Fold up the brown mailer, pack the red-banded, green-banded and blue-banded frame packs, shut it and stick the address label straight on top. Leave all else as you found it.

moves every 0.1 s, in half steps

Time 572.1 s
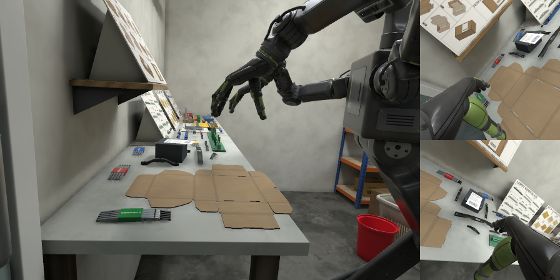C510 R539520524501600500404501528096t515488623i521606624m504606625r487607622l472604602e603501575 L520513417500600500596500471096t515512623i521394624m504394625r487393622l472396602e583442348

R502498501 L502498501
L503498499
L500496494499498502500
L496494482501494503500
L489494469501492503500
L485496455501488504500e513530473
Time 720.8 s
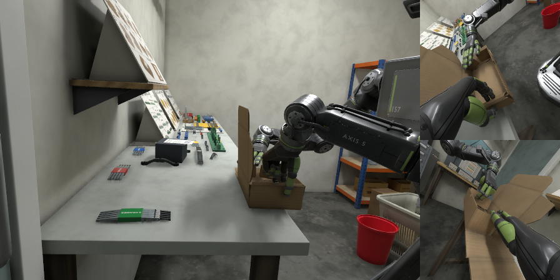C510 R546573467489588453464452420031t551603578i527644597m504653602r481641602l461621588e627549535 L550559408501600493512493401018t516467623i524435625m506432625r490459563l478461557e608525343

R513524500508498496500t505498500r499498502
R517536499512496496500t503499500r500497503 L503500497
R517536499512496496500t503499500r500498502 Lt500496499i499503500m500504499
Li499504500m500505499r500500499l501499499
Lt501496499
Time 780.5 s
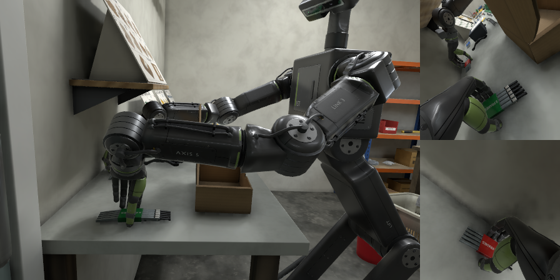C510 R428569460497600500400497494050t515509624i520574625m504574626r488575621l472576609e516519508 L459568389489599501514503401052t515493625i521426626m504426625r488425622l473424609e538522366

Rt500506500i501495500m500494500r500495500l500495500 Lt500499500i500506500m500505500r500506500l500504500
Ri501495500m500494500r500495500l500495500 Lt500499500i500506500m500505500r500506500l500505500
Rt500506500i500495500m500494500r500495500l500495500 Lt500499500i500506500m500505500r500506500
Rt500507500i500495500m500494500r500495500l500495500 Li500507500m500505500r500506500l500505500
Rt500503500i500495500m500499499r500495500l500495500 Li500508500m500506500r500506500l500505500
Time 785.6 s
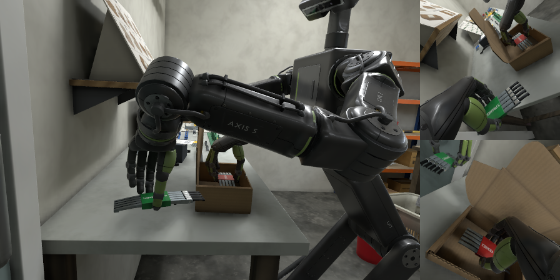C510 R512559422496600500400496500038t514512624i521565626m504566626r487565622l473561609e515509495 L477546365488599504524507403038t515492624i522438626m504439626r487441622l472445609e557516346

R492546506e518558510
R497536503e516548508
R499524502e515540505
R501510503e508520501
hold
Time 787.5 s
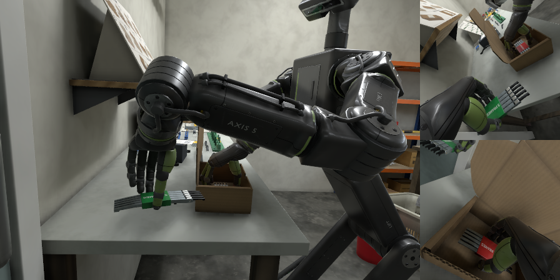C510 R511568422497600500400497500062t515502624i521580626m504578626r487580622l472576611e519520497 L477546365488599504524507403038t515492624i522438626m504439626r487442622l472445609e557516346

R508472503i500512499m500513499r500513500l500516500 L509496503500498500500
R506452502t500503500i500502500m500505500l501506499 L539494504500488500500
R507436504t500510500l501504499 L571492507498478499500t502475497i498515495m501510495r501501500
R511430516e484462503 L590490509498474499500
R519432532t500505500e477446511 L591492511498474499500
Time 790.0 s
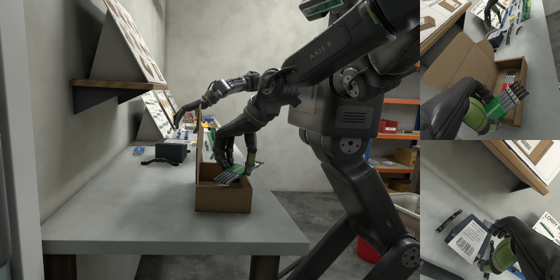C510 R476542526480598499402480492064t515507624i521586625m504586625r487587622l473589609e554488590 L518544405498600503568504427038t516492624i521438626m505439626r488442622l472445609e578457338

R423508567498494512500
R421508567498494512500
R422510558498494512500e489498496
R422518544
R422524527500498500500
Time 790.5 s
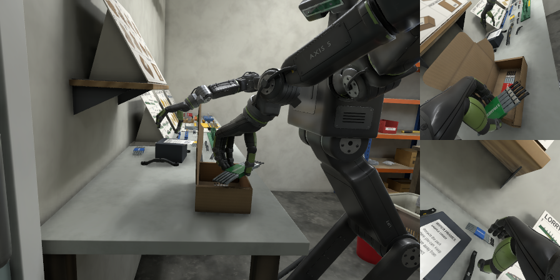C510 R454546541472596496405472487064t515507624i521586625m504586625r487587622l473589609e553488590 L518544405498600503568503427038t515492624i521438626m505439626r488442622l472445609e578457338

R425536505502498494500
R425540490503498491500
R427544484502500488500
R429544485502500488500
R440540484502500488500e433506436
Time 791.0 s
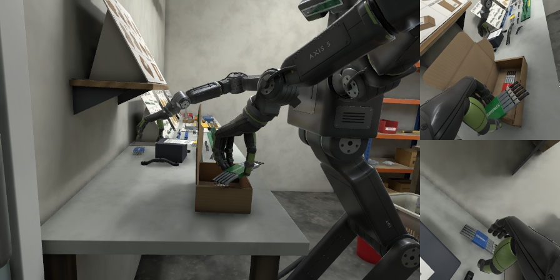C510 R434558540482598497403482486064t515507624i521586625m504586625r487587622l473589609e534490577 L518544405498600503568503427038t515492624i521438626m505439626r488442622l472445609e578457338

R450536486502502488500
R456532487501502490500
R465526491501500492500
R483514494
hold
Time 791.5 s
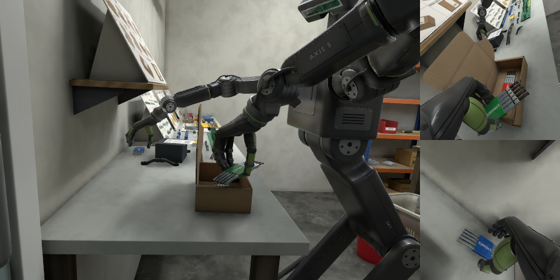C510 R425565538490599498401490486064t515507624i521586625m504586625r487587622l473589609e523494563 L518544405498600503568503427038t515492624i521438626m505439626r488442622l472445609e578458338

hold
hold
hold
hold
R503496499 L501498498
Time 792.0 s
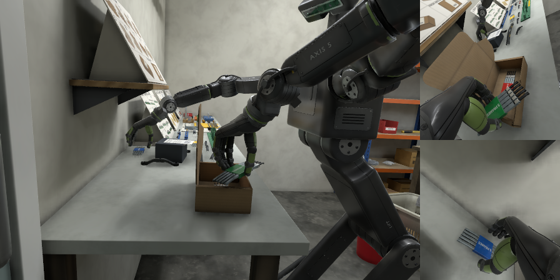C510 R425565538490599498402489486064t515507624i521586625m504586625r487587622l473589609e523494563 L518544405498600503568503427038t515492624i521438626m505439626r488442622l472445609e578458338

R503496499
hold
L504498501
R503498499
R501502498501500498500
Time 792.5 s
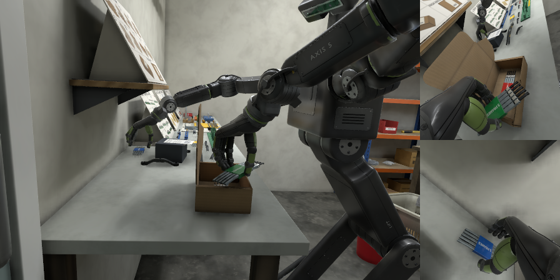C510 R425564538490599498402490486064t515507624i521586625m504586625r487587622l473589609e523494564 L518544405498600503568503427038t515492624i521438626m505439626r488442622l472445609e579458338

R498512499502498494500
R498518499503496492500
R498522499503496492500
R498518499500498494500
R500510500499500496500
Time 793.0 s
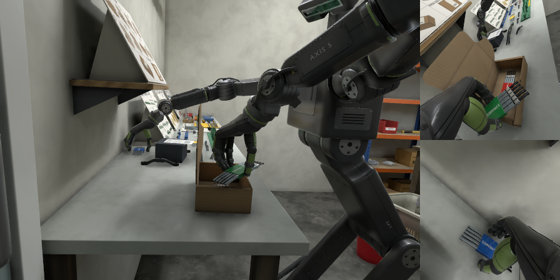C510 R424569537496600499401496484065t515507624i521586625m504586625r487587622l473589609e520498559 L518544405498600503568503427038t515492624i521438626m505439626r488442622l472445609e579458338

hold
Rt500501501
hold
Rt500506500i500495500m500495500r500495500l500495500
Rt500505500
R502502501i500495500m500495500r500495500l500495500
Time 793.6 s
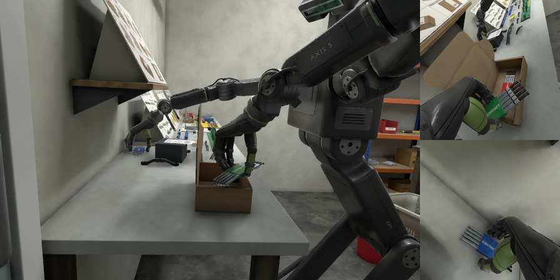C510 R424569537497600499401497484058t515508624i521582625m504582625r487583622l473584609e520499558 L518544405498600503568503427038t515492624i521438626m505439626r488442622l472445609e578458338

Rt500505500i500495500m500495500r500495500l500495500
Ri500495500m500495500r500495500l500495500
Ri500495500m500495500r500495500l500495500
Rt500505500i500495500m500495500r500495500l500495500
Rt500506500i500495500m500495500r500495500l500495500
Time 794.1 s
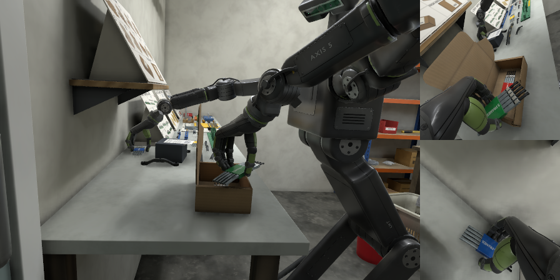C510 R424569537497600499401497484049t515510624i521574625m504574625r487575622l473576609e520499558 L518544405498600503568503427038t515492624i521438626m505439626r488442622l472445609e578458338

Ri500495500m500495500r500495500l500495500
Rt500501500i500495500m500495500r500495500l500495500
Ri500495500m500495500r500495500l500495500
Ri500495500m500495500r500495500l500495500
Ri500494500m500494500r500495500l500495500
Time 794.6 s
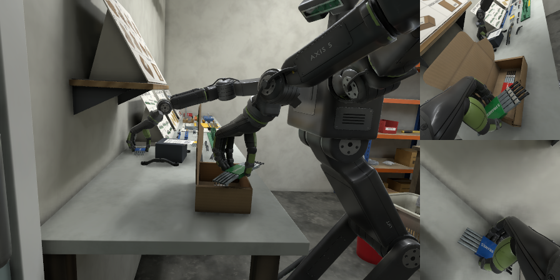C510 R424569537497600499401497484042t514510624i521567626m504567626r487567622l473568609e520499558 L518544405498600503568503427038t515492624i521438626m505439626r488442622l472445609e578458338

Rt501505500i500499500m500499500r500494500l500495500
Rt501514499i500496499m500499499r500496500
Rt502522497i500493497m500497498
Rt502525496i500491497m500495498r501496499
Rt501525496i500488497m501493498l500499500
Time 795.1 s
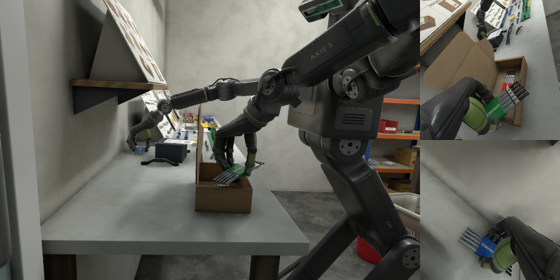C510 R424569537497600499401497484039t516513624i522566625m504566625r488566622l473563609e520499558 L518544405498600503568503427038t515492624i521438626m505439626r488442622l472445609e579458338

Rl500498500
Ri499488497r500495498
Rm500494498
R504494501501500504500
R506472502499500510500
R509448505497500516500e521462539
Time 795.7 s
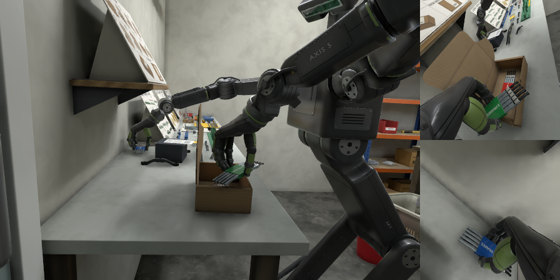C510 R424566538492600499402492484038t516512624i521566626m504566625r487565622l473562609e521497560 L517544405498600503568503427038t515492624i521438626m505439626r488442622l472445609e579458338

R516432508495500522500
R523426506496500526500
R530426506495500528500t499524496r501497499
R540426501494500525500
R559444494497502516500
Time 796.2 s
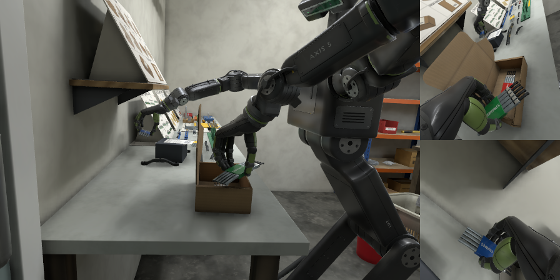C510 R431547539470595495406470485038t515512624i521566626m504566625r488566622l473562609e533488576 L518544405498600503568503427038t515492624i521438626m505439626r488442622l472445609e578457338

R575462485499504504500
R590476477499506496500
R595486473501508492500
R600490472501508490500e539492528
R600490472502506488500e535490522
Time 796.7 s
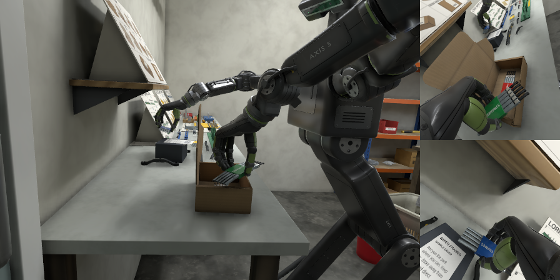C510 R456542532473596497404473491038t515512624i521566626m504566625r488566622l473562609e547487586 L518544405498600503568503427038t515492624i521438626m505439626r488442622l472445609e578457338

R599490474502506488500e534490518
R585492478501506490500
R548496489
hold
R502500501501500496500
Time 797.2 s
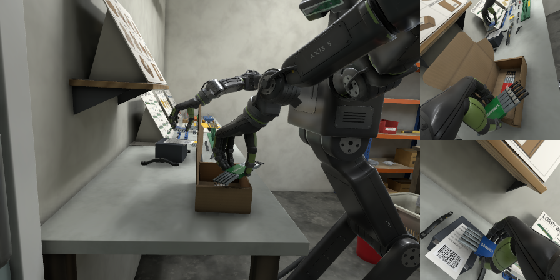C510 R470541529478598498403478494038t515513624i521566626m504566625r488566622l473562609e553486590 L518544405498600503568503427038t515492624i521438626m505439626r488442622l472445609e578457338

hold
hold
R503498499
L503496497
L501496490499498502500
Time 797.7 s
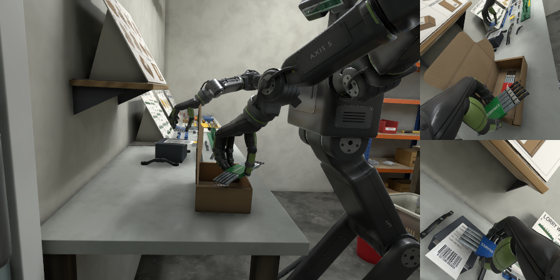C510 R470541529479598499402479494038t515513624i521566626m504566625r488566622l473562609e552486590 L518544404498600503568504427038t515492624i521438626m505439626r488442622l472445609e578457338

Rt498524496 L501496484497494501500
L503494478497492501500
L504492474497492501500
L505492472497492501500e532512492
L506492470497490501500e537520489
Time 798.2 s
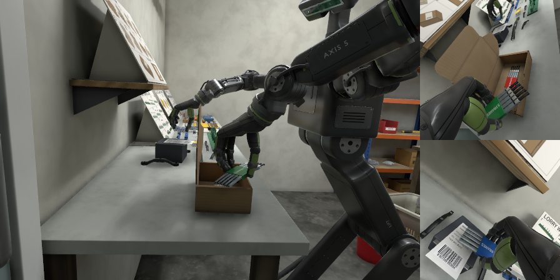C510 R470541528479598499402479494039t514513624i521566626m504566626r488566622l473562609e552486590 L518543398496600500573503432038t515492624i521438626m505439626r488442622l472445609e585459336

L506492470497490501500e540528486
L507494473499490502500e537528489
L509496478500490500500e535534489
L509498484501492498500e532542487
L509500492503496499500e527548488
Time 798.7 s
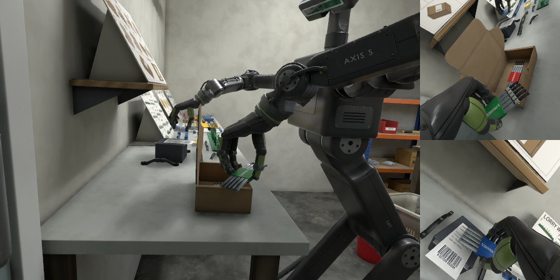C510 R470541528479598499402479494039t514513624i521566626m504566626r488566622l473562609e552486590 L519542392496600501579503439038t515492624i521438626m505439626r488442622l472445609e595468332

L506502500e520550490
L506500508503500499500e511550491
Rt501524496 L506500515503502499500e507552492
R502496501 L504500520503504499500e495550496
L502502526503508499500e489546494
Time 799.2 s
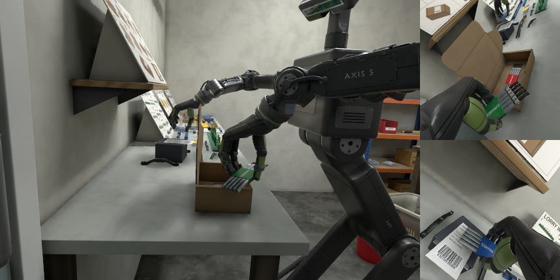C510 R470541528479598499402479494039t514513624i521566626m504566626r488566622l473562609e552486589 L520543395497600503578504437038t515492624i521438626m505439626r488442622l472445609e597482330

L501500528503510499500e485542499
L499498527500510500500e482538498
L500498525500510500500e479532499
L501496523500510500500e479522499
L501496522498508499500e479518499
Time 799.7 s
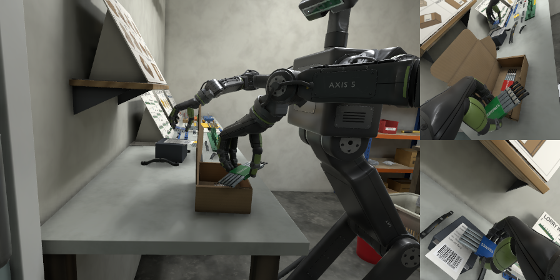C510 R469541528479598499402479494039t514513624i521566626m504566626r488566622l473562609e552486589 L520543402498600504571504430038t515492624i521438626m505439626r488442622l472445609e592491330

L503496518497508501500e480512502
L502496513497506501500e485508501
L501496509500504500500
hold
L502498501
hold
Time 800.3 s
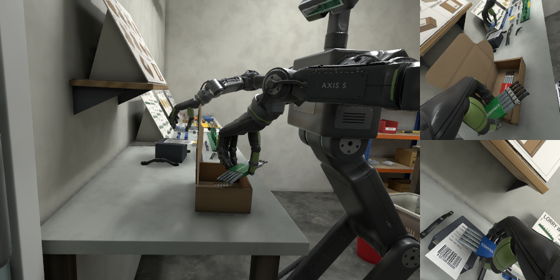C510 R470541528479598499402479494039t514513624i521566626m504566626r488566622l473562609e552486590 L520543405498600503568504427038t515492624i521438626m505439626r488442622l472445609e589493330

hold
L502498501
L501498503
L499498504 B499502500
L496496505 B497503500
L496496505 B496504500
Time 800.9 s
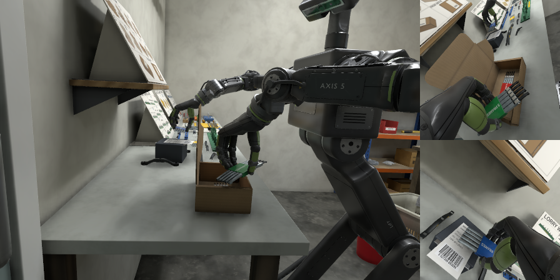C510 R470541528479598499402479494039t514513624i521566626m504566626r488566622l473562609e553486589 L520543405498600503568504427038t515492624i521438626m505439626r488442622l472445609e588494330

L496498507 B496504500
L492498510 B496505500
L488498511 B495506500
L487498513t500474497i500515494m500510495r499500500 B494507500
L489498513 B493508500
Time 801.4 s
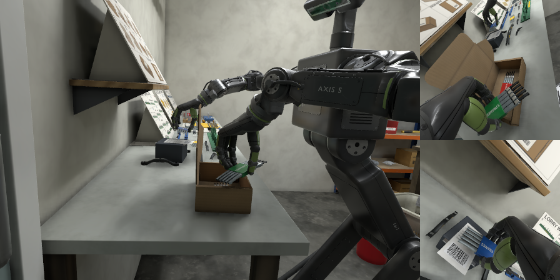C510 R473541525479598499402479494039t514513624i521566626m504566626r488566622l473562609e556486586 L519543405498600503568504427038t514492624i521439626m504439626r488442622l472445609e586498328

L489498515 B493509500
L486498516 B492509499
L484498518 B492509499
L483498520 B491510500
L483498520 B491511500
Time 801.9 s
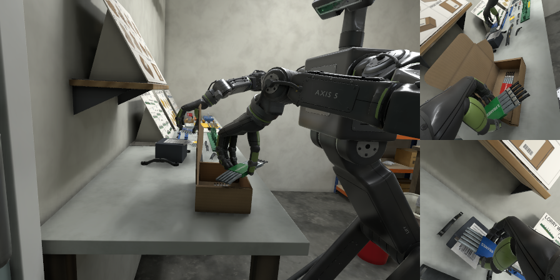C510 R478541520479598499402479494039t514513624i521566626m504566626r488566622l473562609e561486581 L520543405498600503568504427038t514493624i522439626m504439626r487442622l472445609e583504326

L481496519 B490512500
L480496521 B490512500
L480498523 B489512500
L478498522t502473497i499514495 B489512500
L480496523 B489513500
